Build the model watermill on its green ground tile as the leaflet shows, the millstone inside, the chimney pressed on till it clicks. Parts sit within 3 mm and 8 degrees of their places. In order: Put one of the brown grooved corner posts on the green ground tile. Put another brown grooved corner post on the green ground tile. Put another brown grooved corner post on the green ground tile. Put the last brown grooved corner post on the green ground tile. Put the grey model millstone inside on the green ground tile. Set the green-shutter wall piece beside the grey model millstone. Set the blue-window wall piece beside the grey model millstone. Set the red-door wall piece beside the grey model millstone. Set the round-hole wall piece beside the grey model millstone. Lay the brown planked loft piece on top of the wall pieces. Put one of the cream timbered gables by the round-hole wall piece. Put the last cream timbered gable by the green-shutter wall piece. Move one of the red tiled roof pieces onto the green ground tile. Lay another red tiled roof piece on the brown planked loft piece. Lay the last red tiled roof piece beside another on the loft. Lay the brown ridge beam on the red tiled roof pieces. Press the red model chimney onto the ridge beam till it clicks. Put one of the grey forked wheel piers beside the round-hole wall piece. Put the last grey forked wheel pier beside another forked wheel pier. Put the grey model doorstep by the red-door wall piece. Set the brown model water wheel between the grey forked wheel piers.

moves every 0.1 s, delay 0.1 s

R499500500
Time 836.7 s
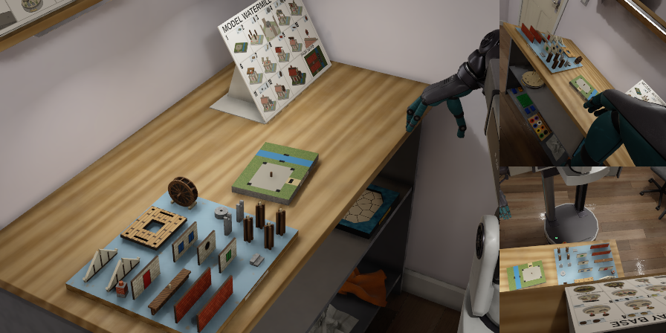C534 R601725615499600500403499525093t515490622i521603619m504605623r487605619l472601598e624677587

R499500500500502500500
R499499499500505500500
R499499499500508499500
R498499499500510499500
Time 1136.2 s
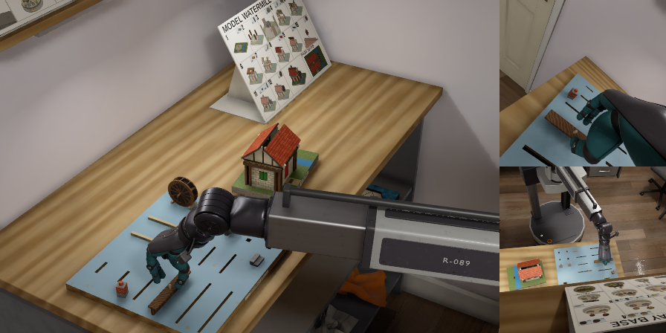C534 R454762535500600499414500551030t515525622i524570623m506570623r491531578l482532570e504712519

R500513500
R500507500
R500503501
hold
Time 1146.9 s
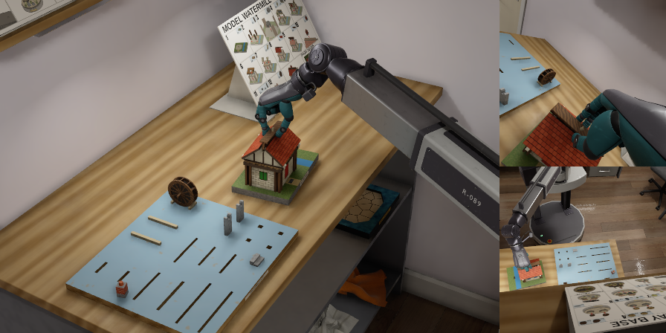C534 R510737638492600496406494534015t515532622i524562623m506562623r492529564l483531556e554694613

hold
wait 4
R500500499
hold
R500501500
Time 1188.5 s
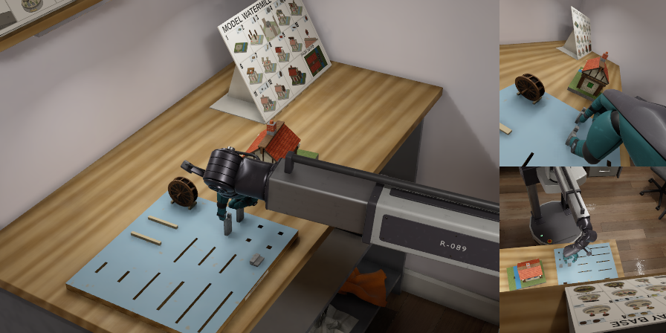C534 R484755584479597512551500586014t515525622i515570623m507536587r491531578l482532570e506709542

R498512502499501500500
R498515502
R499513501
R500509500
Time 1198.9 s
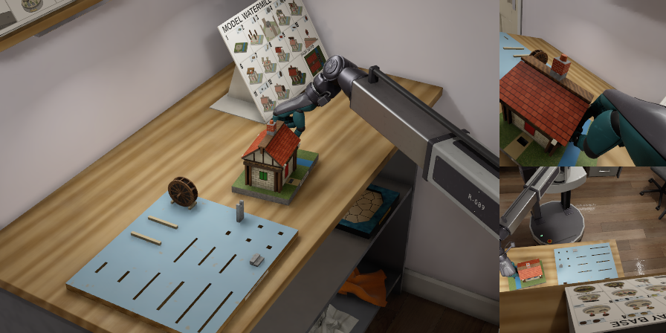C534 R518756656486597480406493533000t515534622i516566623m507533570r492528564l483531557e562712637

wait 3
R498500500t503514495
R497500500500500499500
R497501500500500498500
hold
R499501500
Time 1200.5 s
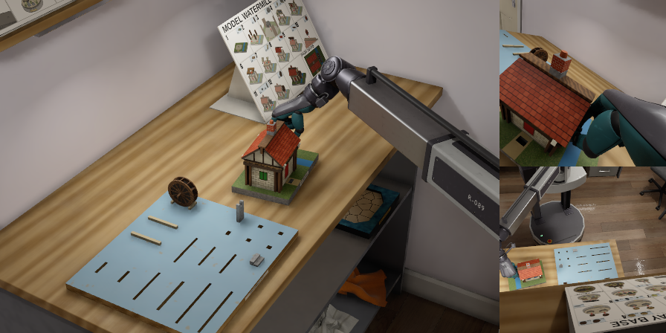C534 R518757656488597480406495533000t517534622i516566623m507533570r492528564l483531557e561713638

hold
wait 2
R499498499
R499496499
hold
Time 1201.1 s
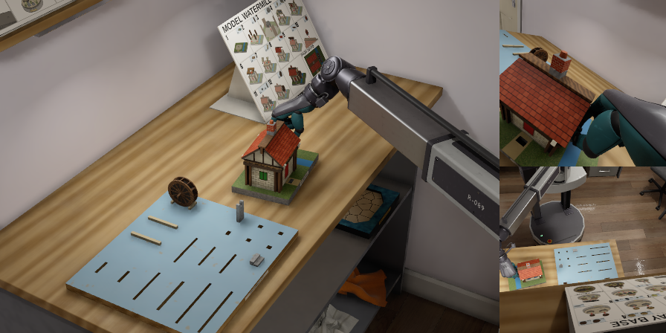C534 R518757656488597480406495533000t517534622i516566623m507533570r492528564l483531557e561712638

hold
hold
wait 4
Rt500515495
R499501499500501500500
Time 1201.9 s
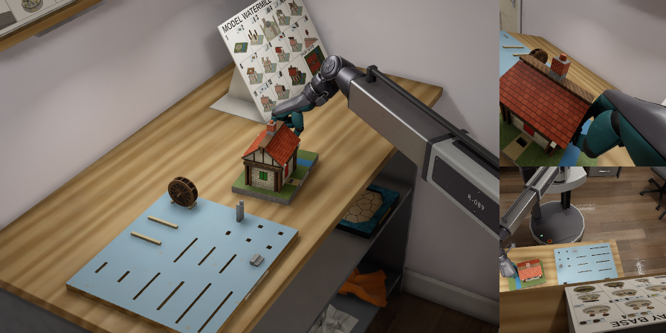C534 R518756656488597480406495533000t517534622i516566623m507533570r492528564l483531557e561712638

hold
R499501500
R499502500
hold
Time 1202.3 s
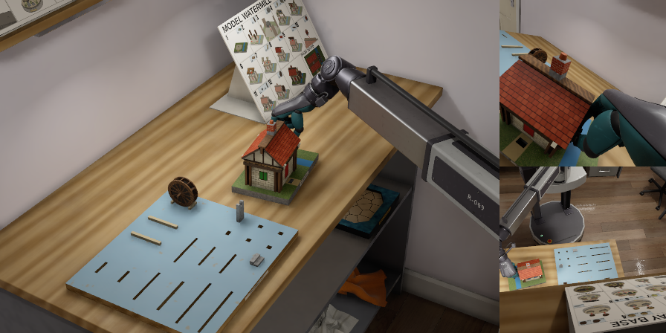C534 R518757656488597480406495533000t515534622i516566623m507533570r492528564l483531557e561712637

R500502499
R499500500
hold
hold
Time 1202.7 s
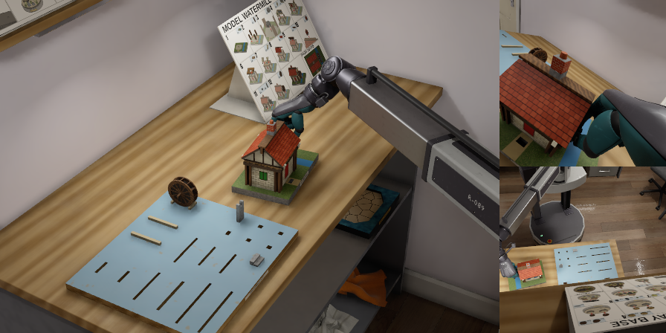C534 R518757656487597480406495533000t515534622i516566623m507533570r492528564l483531557e561712637

hold
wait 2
R500498499
R500496499
Rt503515494
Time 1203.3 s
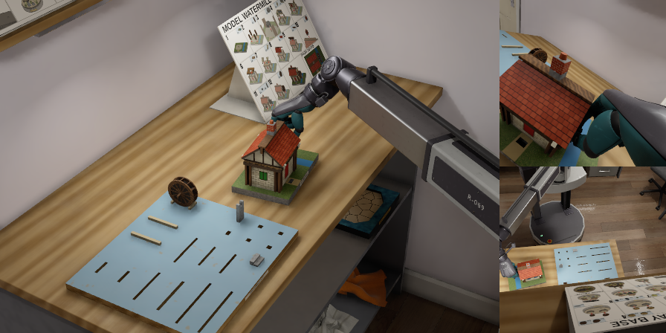C534 R518757656488597480406495533000t515534622i516566623m507533570r492528564l483531557e561712637

R499499500
hold
hold
hold
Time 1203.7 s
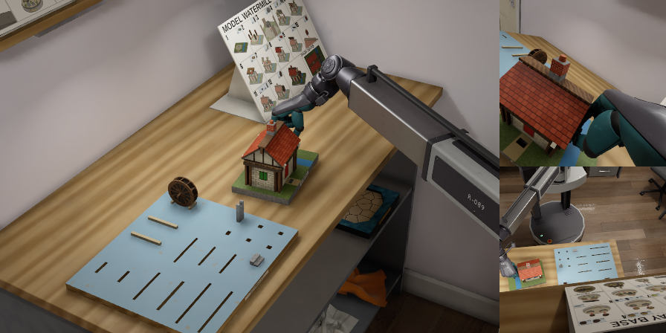C534 R518756656488597480406495533000t516534622i516566623m507533570r492528564l483531557e561711637

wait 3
R499501499500500499500
hold
R499501499
R499501500
R499502500
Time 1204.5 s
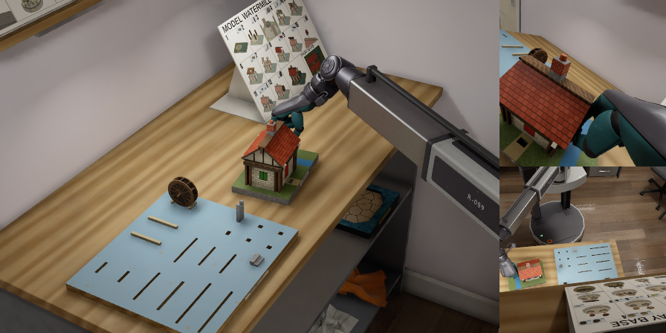C534 R518756656488597480406496533000t516534622i516566623m507533570r492528564l483531557e561711637

hold
R500502499
R500502499
R499500500
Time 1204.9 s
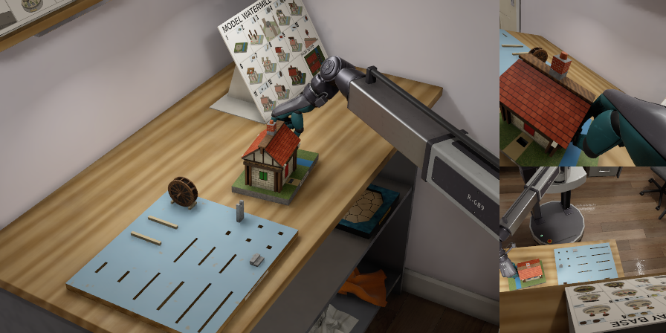C534 R518757656488597480406495533000t517534622i516566623m507533570r492528564l483531557e561712637

hold
hold
hold
hold
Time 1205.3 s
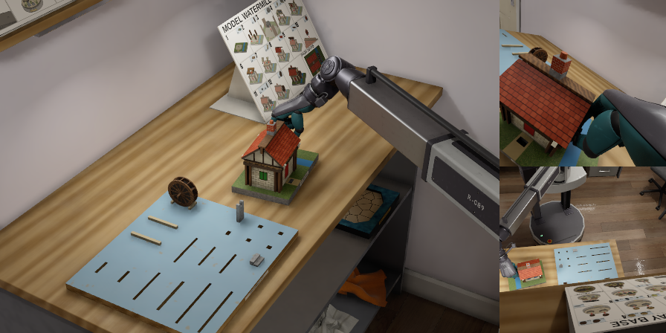C534 R518757656488597480406495533000t517534622i516566623m507533570r492528564l483531557e561712637

Rt501514495
hold
R499499499
R499497499
R499496499
hold
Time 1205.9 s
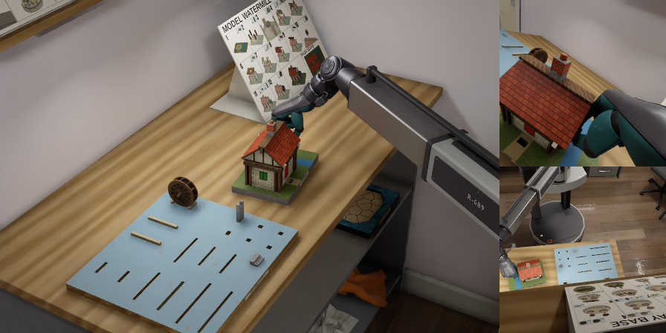C534 R518756656488597480406495533000t516534622i516566623m507533570r492528564l483531557e561712637

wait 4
R500500500
R501501501501501500500
hold
R500502500
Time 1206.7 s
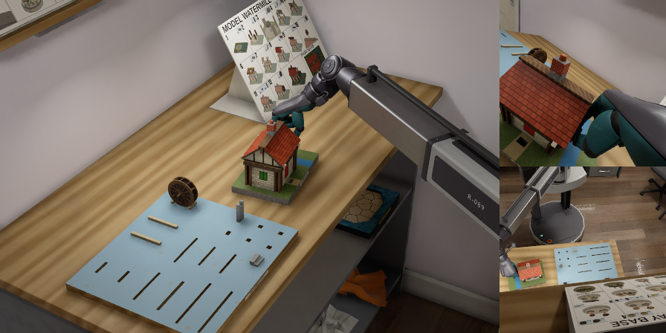C534 R518756656488597481406495534000t516534622i516566623m507533570r492528564l483531557e561711637

hold
R499502499
R499502499
hold
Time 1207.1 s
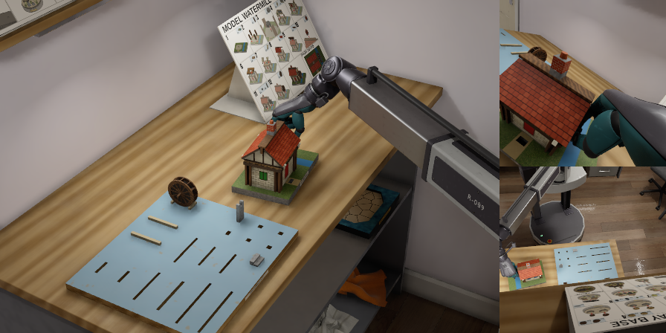C534 R518757656488597481406495534000t516534622i516566623m507533570r492528564l483531557e561712637

R499502500
R499503500
R500504500
R499499500
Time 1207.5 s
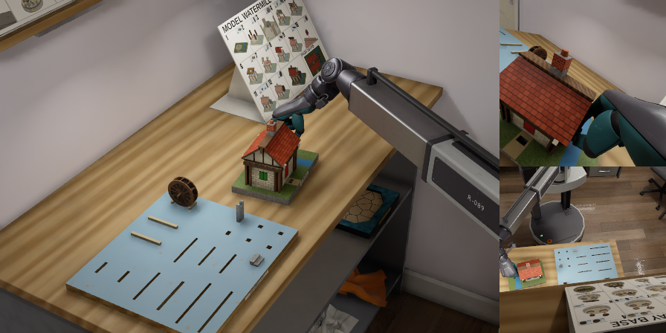C534 R518758656488597481406495534000t517534622i516566623m507533570r492528564l483531557e561713637

hold
R499498499
Rt500515495
hold
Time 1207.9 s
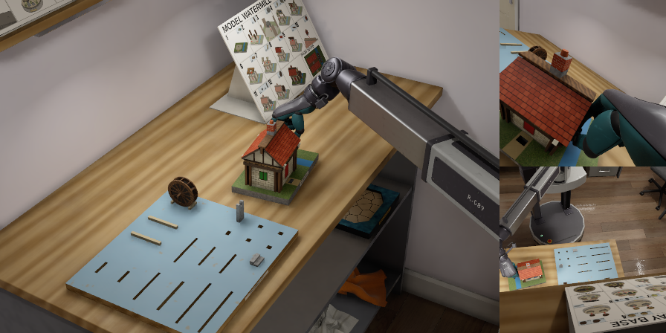C534 R518758656488597481406495534000t517534622i516566623m507533570r492528564l483531557e561713637

hold
R499496500
R499493500
hold
R500498499
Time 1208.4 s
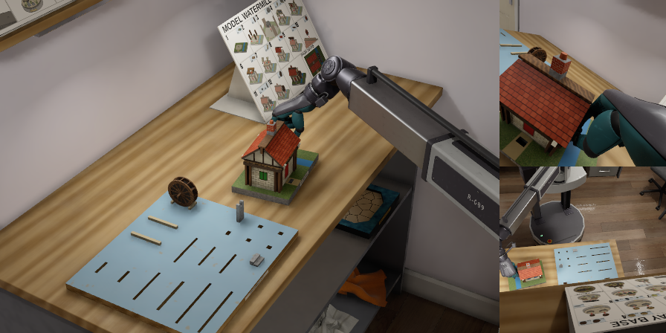C534 R518756656488597481406495534000t515534622i516566623m507533570r492528564l483531557e561711637

hold
hold
R499500500
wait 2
R499500500501500499500
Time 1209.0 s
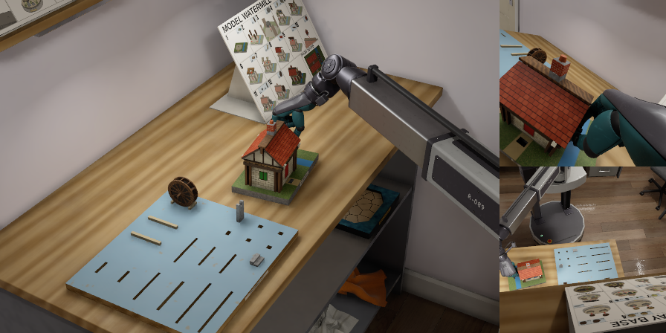C534 R518756656488597481406495534000t515534622i516566623m507533570r492528564l483531557e561711637

R499501499501501498500
R498501499500502497500
R498502499
hold
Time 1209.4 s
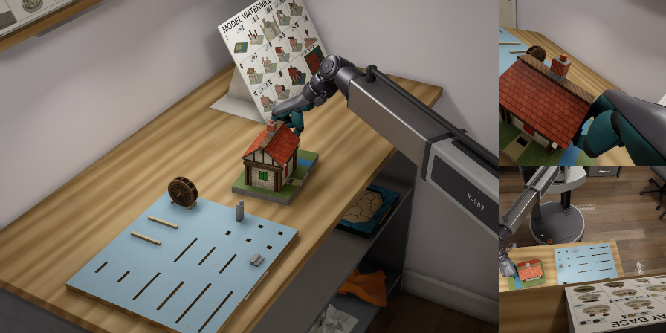C534 R518756656491598482407498536000t515534622i516566623m507533570r492528564l483531557e560711636

R499502500t503515494
hold
R499502500
R499502499
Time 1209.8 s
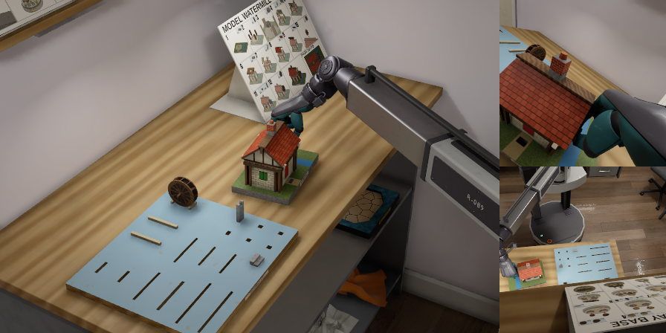C534 R518757656491598482407498536000t516534622i516566623m507533570r492528564l483531557e560711636

R500503499
R499500500
Rt500514495
R499500500
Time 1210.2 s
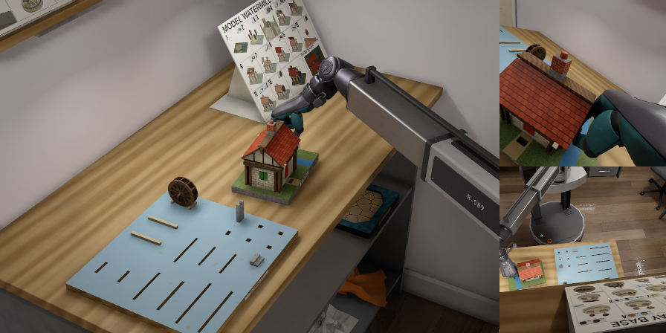C534 R518757656491598482407498536000t517534622i516566623m507533570r492528564l483531557e560711636

hold
hold
hold
R499498499
R499496499
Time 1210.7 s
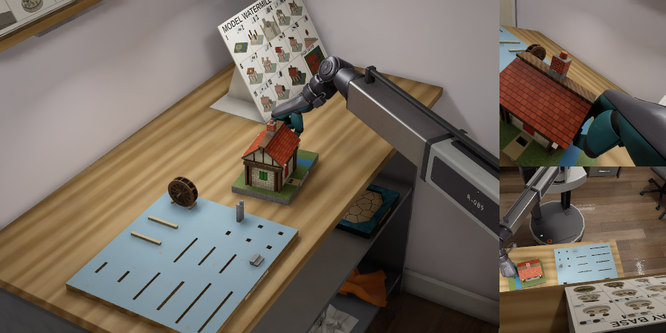C534 R518757656491598482407498536000t516534622i516566623m507533570r492528564l483531557e560711636

hold
hold
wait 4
R500500500
R500500500499501501500
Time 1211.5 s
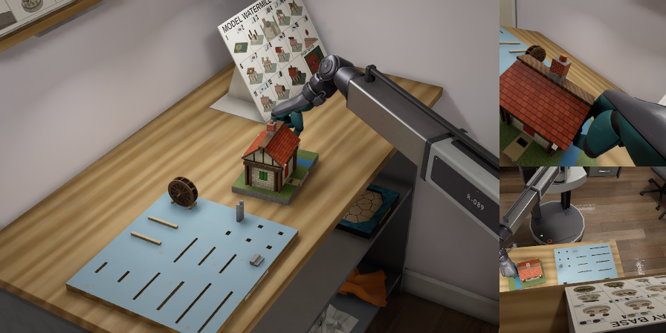C534 R518756656491598482407498536000t516534622i516566623m507533570r492528564l483531557e560710636

R500501500
hold
R499502500
hold
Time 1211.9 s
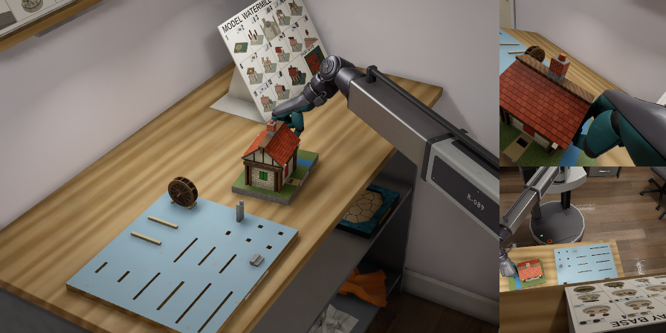C534 R518757656490598481407497537000t516534622i516566623m507533570r492528564l483531557e561711636

R500502500
hold
R499502499
R499500500
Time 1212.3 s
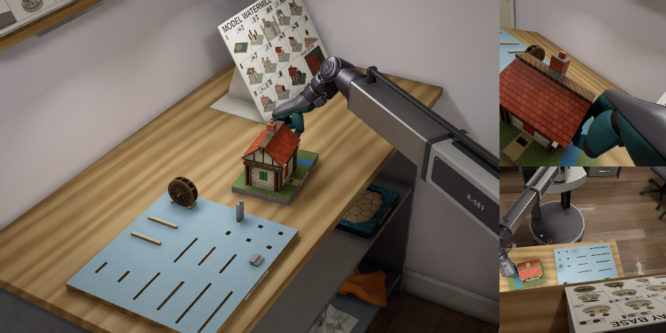C534 R518757656489598481407497537000t516534622i516566623m507533570r492528564l483531557e561711636

hold
hold
R499500499
hold
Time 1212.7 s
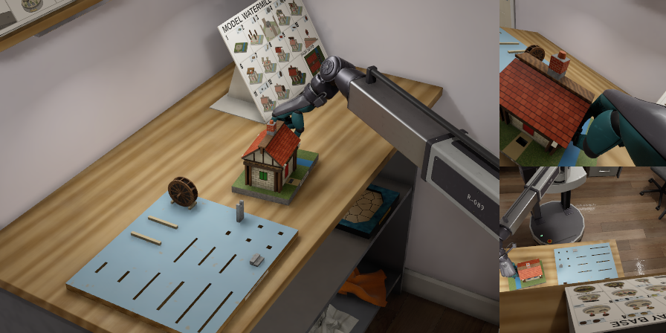C534 R518757656490598481407497537000t516534622i516566623m507533570r492528564l483531557e561711636

hold
R499498500
R499497500
Rt502515495
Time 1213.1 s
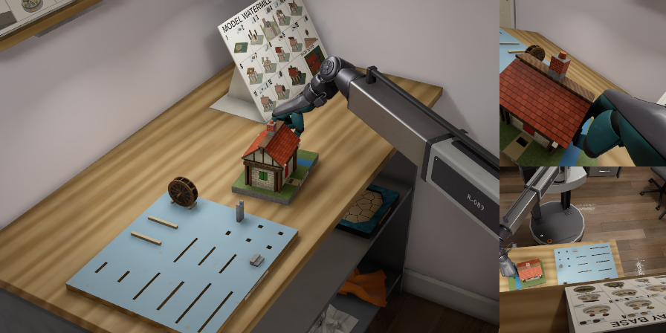C534 R518757656490598481407497537000t516534622i516566623m507533570r492528564l483531557e561711636

R499499499
hold
hold
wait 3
R501499505
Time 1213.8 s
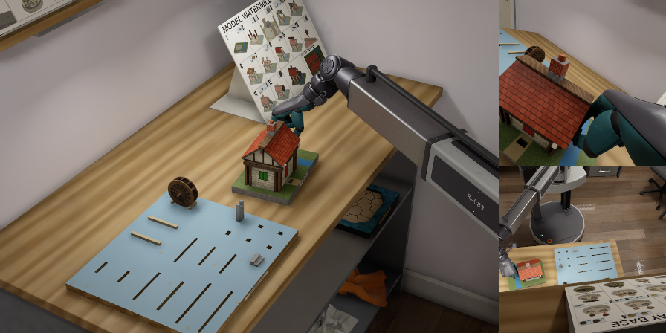C534 R518756656490598481407497537000t516534622i516566623m507533570r492528564l483531557e561711636

R503499511501501499500
R504499512
R503499509501500499500
R501499505
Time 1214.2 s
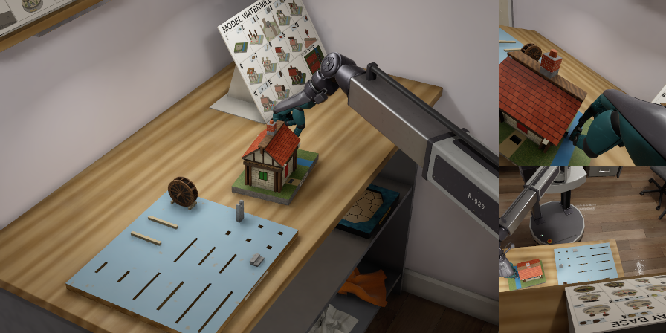C534 R519756659490598482407498537000t516534622i516566623m507533570r492528564l483531557e561710639

R500499503
hold
R500500500
hold
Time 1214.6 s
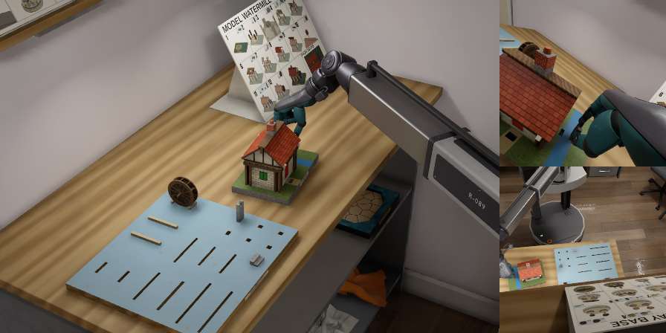C534 R520756661491598482407498537000t516534622i516566623m507533570r492528564l483531557e561710640

hold
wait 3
R497500494500501500500
R494500489499501500500
R494500488499501501500
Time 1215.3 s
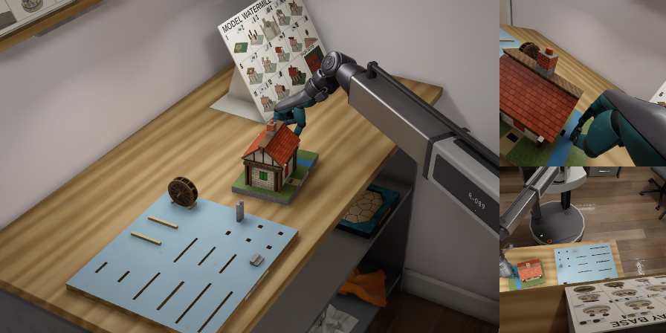C534 R520756660491598482407498537000t516534622i516566623m507533570r492528564l483531557e561710639

R495500491499501501500
R497500494
R497500496499500500500
hold
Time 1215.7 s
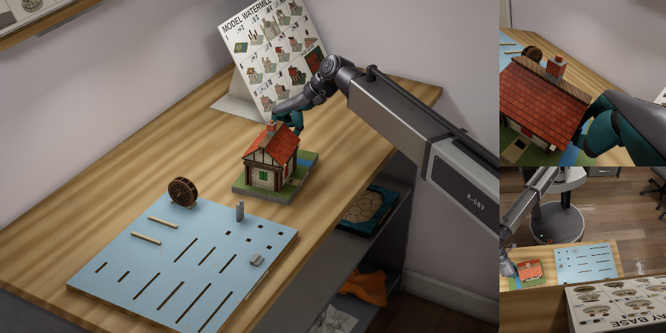C534 R518756656489598481408498539000t516534622i516566623m507533570r492528564l483531557e560710636

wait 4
R500501500
R500502500
R499502499
R499502499
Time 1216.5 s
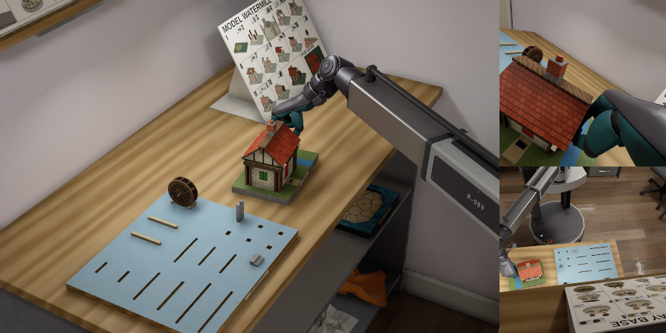C534 R518756656489597480408498539000t516534622i516566623m507533570r492528564l483531557e560711636

R499502500
R499502500
R499502500
R499503499
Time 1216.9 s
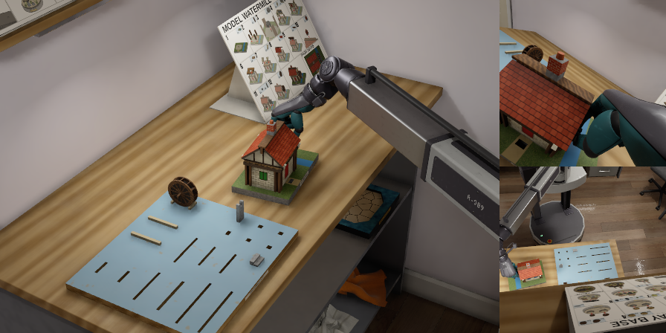C534 R518757656489597480408498539000t516534622i516566623m507533570r492528564l483531557e560711636

R499504499
R499504500
R499504500
R500504500
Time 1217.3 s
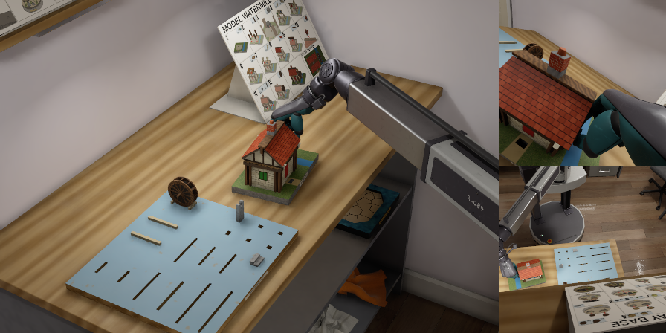C534 R518759656489597480408498539000t516534622i516566623m507533570r492528564l483531557e560713636

hold
hold
hold
hold
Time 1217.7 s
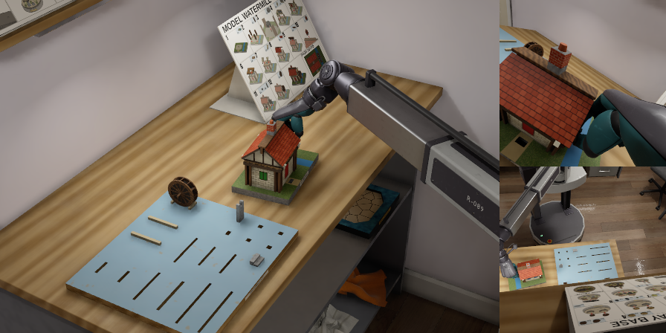C534 R518760656489597480408498539000t516534622i516566623m507533570r492528564l483531557e560714636

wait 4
Rt502512495i501487497
Rt500505498i500495499r500500499l500499500
Rt500499500i500501500r500500501l501500500
Rr499500500l500501500
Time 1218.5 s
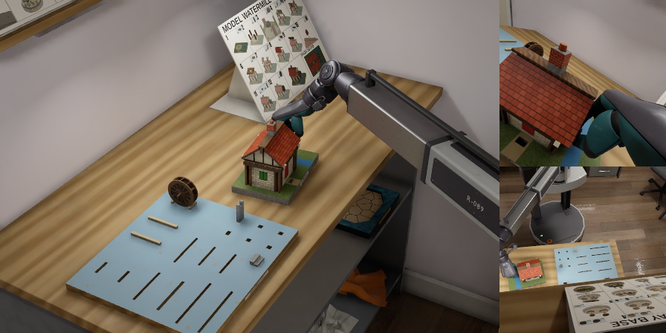C534 R518760656489597480408498539001t516533622i515566623m507533570r492528564l483531556e560714636

Rt500499500i501501500r499500500l500501500
Rt500499500r500500499
Rt500497500i500502500
Rt500496500i500504500
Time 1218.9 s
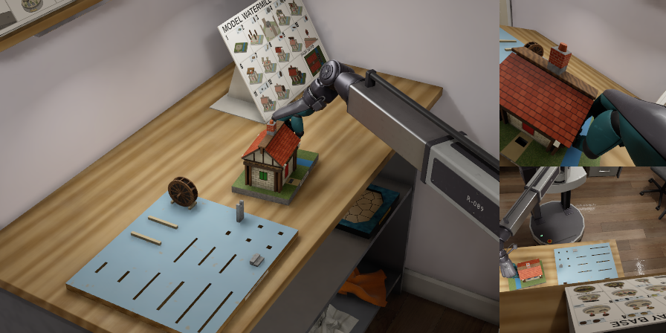C534 R518760656489597480408498539004t516532622i516568623m507533570r492528565l483532556e560714636

Rm500500501r500500501l500500501
Rt499495500i499503500m500502505r500501505l500499507
Ri499501500m500501511r500501506l500500506
Ri499500500m499502511l500500507
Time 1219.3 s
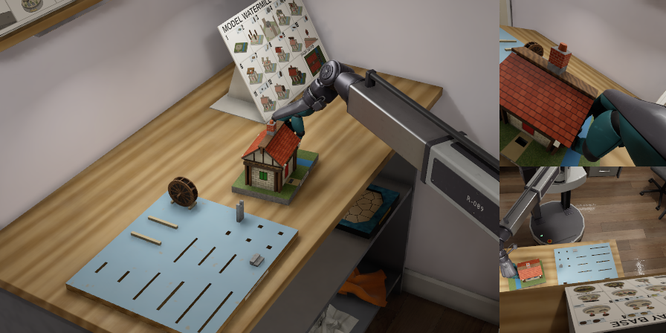C534 R518760656489597480408498539011t516527622i516572623m507534573r492529568l483531560e560714636

Ri499499500m499501506r499502506l500500506
Ri500498500m500501503r499502505l500500506
Rm500501503r499502504l500500505
R499499499i500499500r500501503
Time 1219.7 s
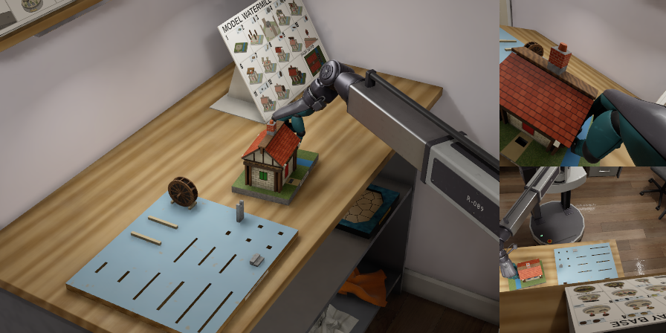C534 R518760656489597480408498539013t515525622i515571623m506535582r491531575l482531567e560714636

R499492500m500501503l500501502
R499483501m500501503l500501502
R500470501l500501502
R500459501
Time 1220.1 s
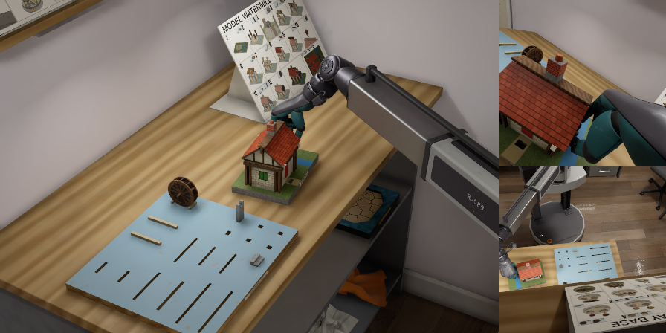C534 R518755656489597480408498539013t515525622i515571623m506536586r492532578l482532569e560711636

R499450500
R499447500
R498448498500501500500
R498452497500503500500
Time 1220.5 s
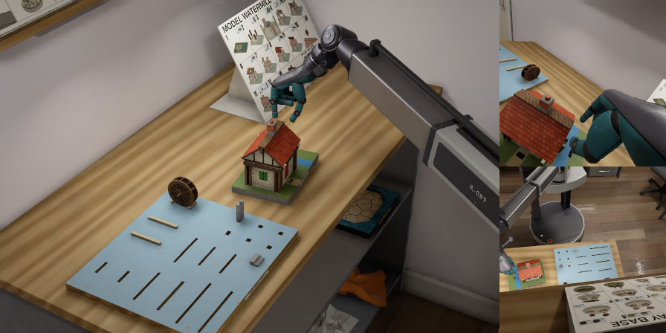C534 R518734656489598481408498539013t515525622i515571623m506536586r492532578l482532570e560694637

R496464493500505500500
R494476489499508500500
R492489484499512500500
R491497481500516500500
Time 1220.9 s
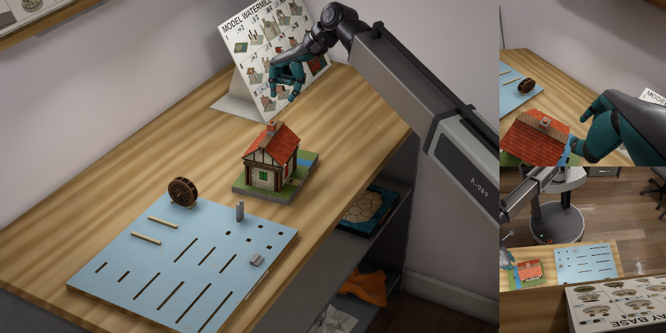C534 R517721654488597481411498545013t515525622i515571623m506536586r492532578l482532570e559680632

R490503477500518500500
R489506476500519500500
R488507475500519500500
R489507476500519500500
